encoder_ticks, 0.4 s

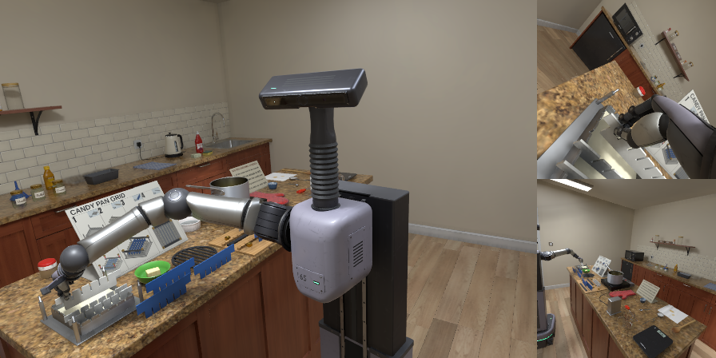R joints 119 59 30 59 -112 -65 91, 501 -613 100, -5 -21 -98, 12 -97 21, 0, tips 13 33 104, 21 42 105, 6 43 105, -8 36 47. Torso joints 827. Base. Camera 719 507 657, -67 -70 -26, -71 70 -8
3397,2723,2394,2723,776,1308,3079,0,13,33,104,21,42,105,6,43,105,-8,36,47,827,0,0,2048

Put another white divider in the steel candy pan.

3374,2715,2394,2711,783,1323,3087,0,20,62,87,15,27,98,3,26,94,-8,36,47,827,0,0,2048
